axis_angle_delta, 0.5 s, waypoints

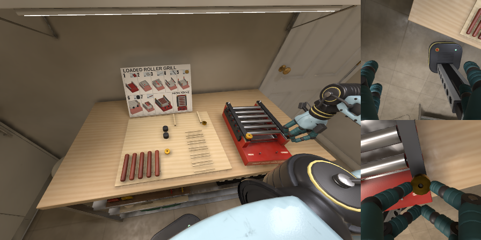R 163 -624 129, 1 -1 -100, -60 -80 0, 20, tips 17 -18 131, 19 19 131, -19 6 127, -19 -6 127. L 348 339 388, 0 0 -100, 0 -100 0, 112, tips 19 66 131, 19 -66 131, -19 -66 131, -19 66 131. Base. Head -28 46. Camera 121 -39 559, 61 -33 -72, -48 -88 0

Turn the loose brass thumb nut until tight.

right position: 0.4 0.4 0.0; rotation: 0.00 0.01 -1.00 14.7; gripper: 0.3; thumb: 0.1 1.4 -0.5; index: -0.4 -2.3 -1.0; middle: 0.0 -1.0 -0.5; ring: 0.0 1.0 -0.5
left position: 0.0 0.0 0.0
base: 0.0 0.0 0.0
head: 0.9 0.0
